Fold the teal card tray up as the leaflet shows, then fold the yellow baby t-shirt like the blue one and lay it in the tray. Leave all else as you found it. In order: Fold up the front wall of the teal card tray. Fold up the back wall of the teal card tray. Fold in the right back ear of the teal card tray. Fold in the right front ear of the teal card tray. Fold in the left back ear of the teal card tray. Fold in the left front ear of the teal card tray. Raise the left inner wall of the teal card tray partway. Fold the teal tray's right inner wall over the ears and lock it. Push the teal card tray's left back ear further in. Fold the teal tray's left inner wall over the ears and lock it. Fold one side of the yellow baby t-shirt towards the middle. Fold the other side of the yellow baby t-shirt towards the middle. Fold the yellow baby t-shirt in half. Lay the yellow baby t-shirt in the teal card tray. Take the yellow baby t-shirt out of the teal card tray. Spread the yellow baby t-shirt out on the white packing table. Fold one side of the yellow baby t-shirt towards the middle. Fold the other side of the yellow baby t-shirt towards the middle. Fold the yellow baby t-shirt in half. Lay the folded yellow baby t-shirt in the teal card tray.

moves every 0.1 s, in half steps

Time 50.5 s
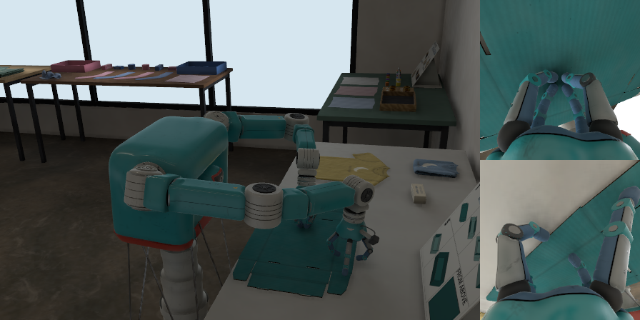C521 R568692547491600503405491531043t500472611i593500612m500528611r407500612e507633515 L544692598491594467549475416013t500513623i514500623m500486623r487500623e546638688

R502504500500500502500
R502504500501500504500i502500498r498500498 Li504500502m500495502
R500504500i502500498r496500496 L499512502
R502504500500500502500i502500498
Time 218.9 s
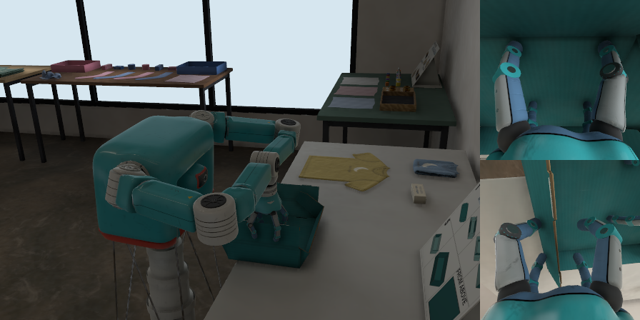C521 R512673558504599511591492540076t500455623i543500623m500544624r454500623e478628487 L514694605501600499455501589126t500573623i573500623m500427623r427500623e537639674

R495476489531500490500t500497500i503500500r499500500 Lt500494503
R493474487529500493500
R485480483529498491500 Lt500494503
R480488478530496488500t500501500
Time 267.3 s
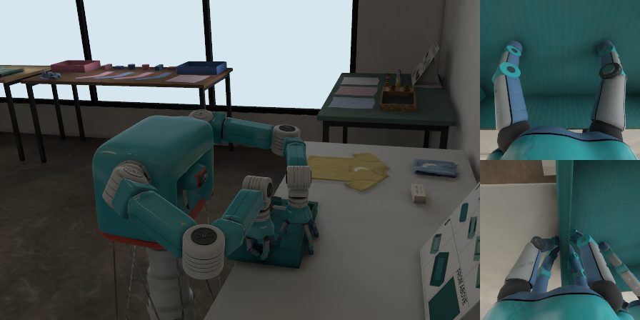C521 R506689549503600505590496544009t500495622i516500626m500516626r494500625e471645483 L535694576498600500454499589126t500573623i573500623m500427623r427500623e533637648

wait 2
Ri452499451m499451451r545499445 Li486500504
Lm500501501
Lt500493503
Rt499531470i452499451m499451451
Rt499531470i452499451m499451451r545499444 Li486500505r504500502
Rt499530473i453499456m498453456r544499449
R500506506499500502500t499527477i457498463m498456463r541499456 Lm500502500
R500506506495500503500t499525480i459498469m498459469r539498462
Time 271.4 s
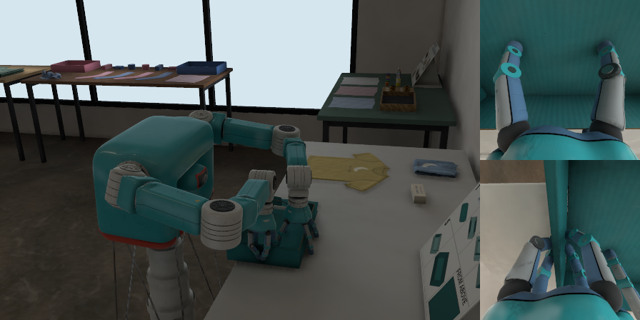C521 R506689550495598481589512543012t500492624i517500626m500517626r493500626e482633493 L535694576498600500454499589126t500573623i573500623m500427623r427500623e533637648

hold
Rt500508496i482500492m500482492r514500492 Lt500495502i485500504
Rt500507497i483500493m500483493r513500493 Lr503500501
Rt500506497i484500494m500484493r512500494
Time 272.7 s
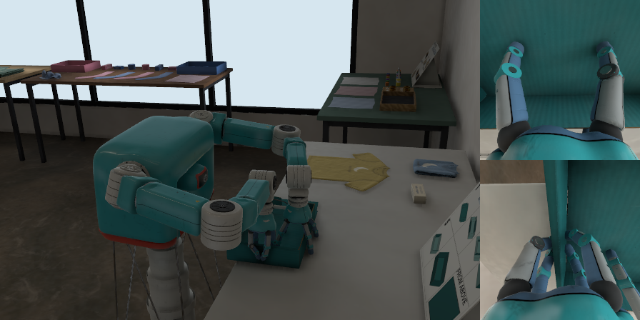C521 R506689550495598482589512543013t500491624i517500626m500518626r492500626e482633493 L535694576498600500454499589126t500571624i569500625m500428623r429500624e534637648

R497516497504500501500 L502468500
R497514497506500500500 L503456495497502497500t500500499i495500502r500500499
R497514497506500499500 L502452491496500499500t500504498i509500497m500499499r498500499
R497514497506502499500 L503452489494500501500t500505498i512500496
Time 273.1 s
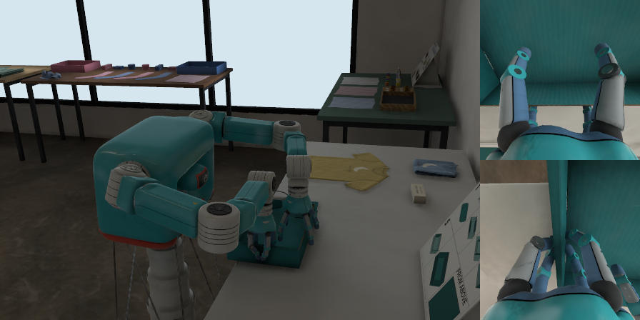C521 R506689550497599487589509544012t500492624i517500626m500517626r492500626e480634491 L535685575499600498455501589126t500570624i564500626m500429624r429500623e534632648

R497514497506502500500 L503456487494500501500i511500496m500498499
R497514497506500500500 L506460482494500501500r499500500
R497514497506500499500 L506464474492500502500m500499500
R497512497506500499500 L508474467492500502500
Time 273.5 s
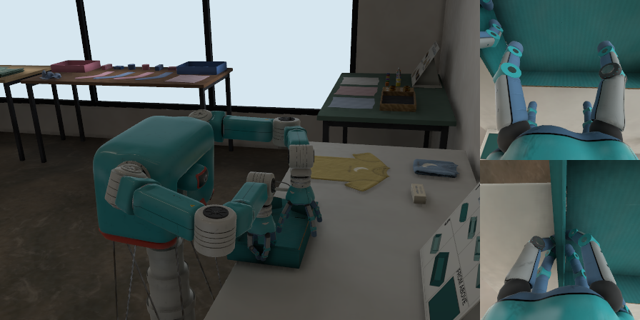C521 R506689550498600492590505544012t500492624i517500626m500517626r492500626e478634488 L537677571498600493455505589126t500573623i572500623m500427623r427500623e534629647

R497512497506500499500 L511480460492500502500
R497512497506502499500 L510486458492500502500
R497512497506502499500 L510492456492500502500
R497512497506500500500 L505498455494500501500
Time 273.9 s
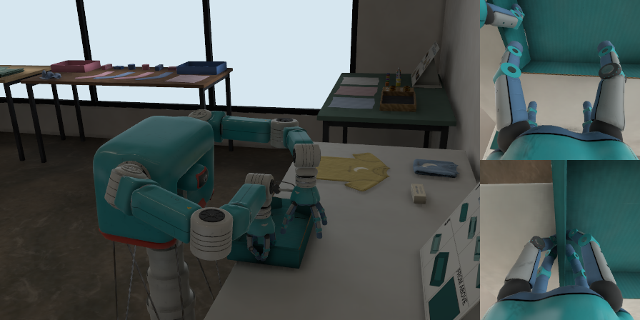C521 R506689550500600497590502544012t500492624i517500626m500518626r493500626e476635486 L539675561496599488455509589126t500573623i573500623m500427623r427500623e531628640

R498512499506500500500 L503504456496500501500
R498512499504500499500 L501506465
R498510499504500499500 L500508475
L499504488
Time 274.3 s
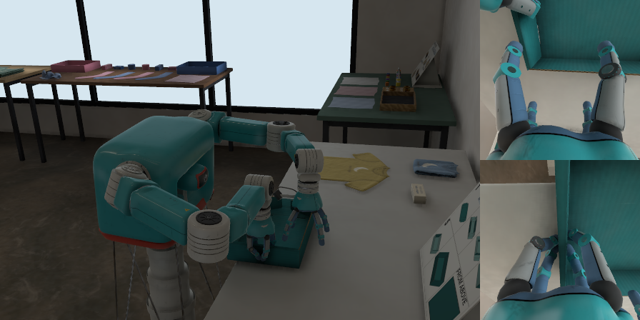C521 R506689550501600500590499544012t500492624i517500626m500518626r493500626e474635484 L539676555496599487454510588126t500573623i573500623m500427623r427500623e528628633

hold
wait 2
L500500498
L500502498
L497506497
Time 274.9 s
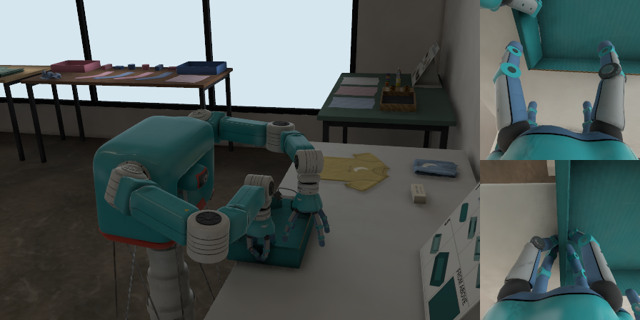C521 R506689550501600500590499544012t500492624i517500626m500518626r493500626e474635484 L539676554496599487454510588126t500573623i573500623m500427623r427500623e527628632

L497508497
L500508498
L500508500
Rt500503499i487501495r508501496 L500508500
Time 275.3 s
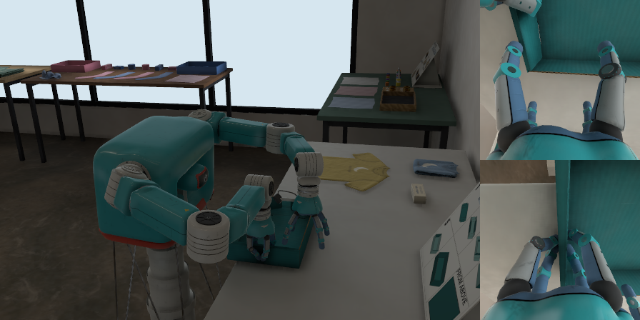C521 R506689550501600500590499544012t500492624i517500626m500518626r493500626e474635484 L539678554496599487454510588126t500573623i573500623m500427623r427500623e527629632

L498508500
L498508500
L500508500
L500508500
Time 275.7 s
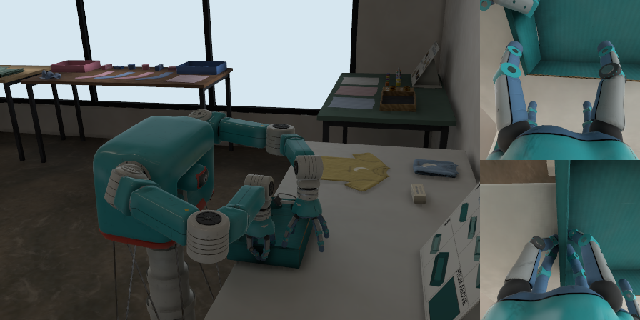C521 R506689550501600500590499544012t500492624i517500626m500518626r493500626e474635484 L539680554496599487454510588126t500573623i573500623m500427623r427500623e527630632

L500508500
L500508500
L498508500i498500501
hold
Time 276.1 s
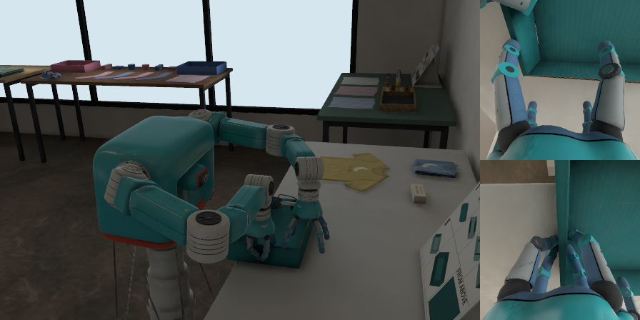C521 R506689550501600500590499544012t500492624i517500626m500518626r493500626e474635484 L539682554495599486454510588126t500573623i575500622m500427623r427500623e527631632

Li496500502
hold
Li495500502
Rt500502499i490501496m501490496r506501498
R498506499t500501500i496500499m500496499r502500499 L498508500i495500502
R498504499t500499500i501500500m500501500r499500500 Li495500502
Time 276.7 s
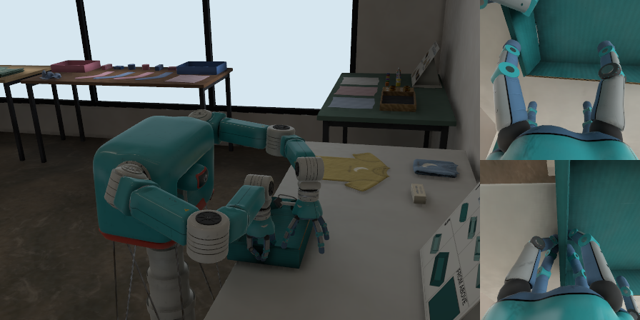C521 R506689550501600500590499544013t500492624i518500627m500518627r492500626e474635484 L539682554495599485454510588126t500573623i575500622m500427623r427500623e527631632

R498504499t500498500i502500500m500502500r498500499 L498510500
Rt500496499i503500499m500503499r497500499 L498512500i493500503
Rt500495499i504500499m500504499r496500499 L498512500
Rt500488499i508500497m500508497r485500498 L498514500i492500504
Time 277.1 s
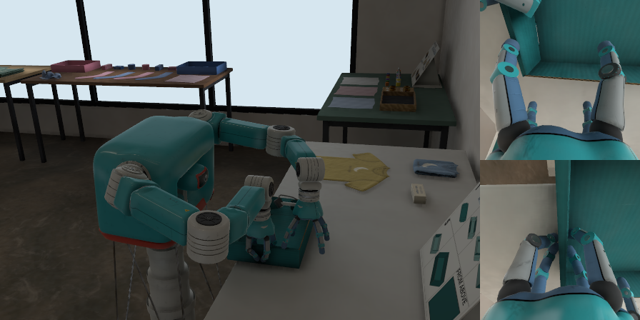C521 R506690550500600500590500544022t500487623i521500626m500522626r489500625e474636484 L539682554494599485454511588126t500573623i576500621m500427623r427500623e527632632

Rt500482499i516500496m500515496r479500498 Li491500504
Rt500478500i521500497m500521496r475500499 L496514501i489500505
Rt500476500i523500499m500523499r474500500 Li488500505
Rt500476500i523500500m500523500r475500500 L496514499i487500505
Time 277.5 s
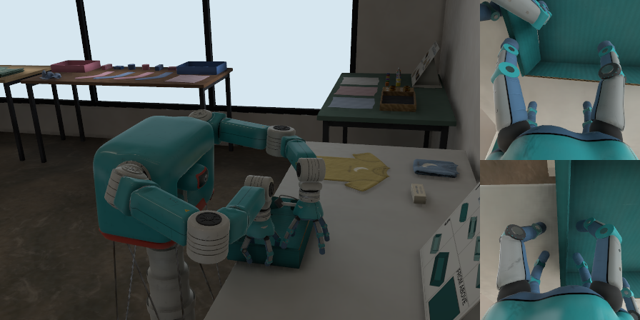C521 R506690549500600500590500544071t500460623i543500623m500544623r461500624e474636484 L539682554493599485454511588126t500573623i577500621m500427623r427500623e527632633

Ri513500501m500513501 Li486500505
L496514501i485500505
Ri501500500m500501500 Li485500505
hold
R498496500 Li484500506
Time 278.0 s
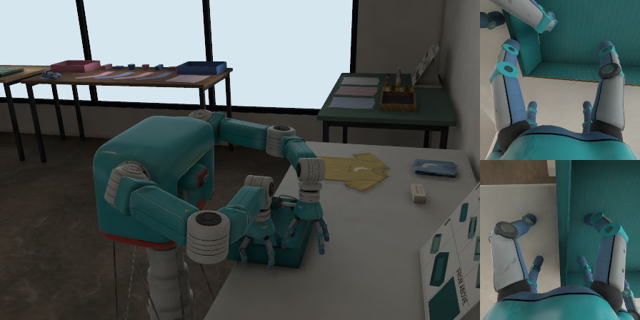C521 R506690549500600500590500544092t500448623i553500623m500553623r448500623e474636484 L539682554493598484454511588126t500573623i576500621m500427623r427500623e527632633

hold
Li483500506
hold
Li482500506
Li482500507
L498506500t500491500i484500503m500509500r508500500
L499494502t500488500i484500502m500512500r512500500
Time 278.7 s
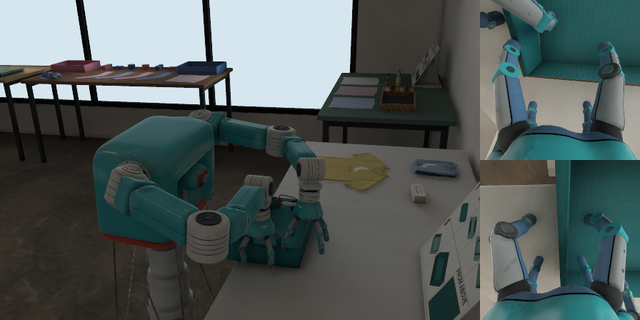C521 R506689550500600500590500544092t500448623i552500623m500553623r448500623e474636484 L539682554493598484454511588126t500571624i574500622m500429623r430500624e527632633

L501474504t500489500i486500501m500511500r511500500
R498496500 L504450507t500492499i486500500m500511499r510500499
R498490500 L501442518503500495500t500494500i489500500m500511500r510500500
R496480499 L500454539505500497500t500495500i489500500m500512500r511500500
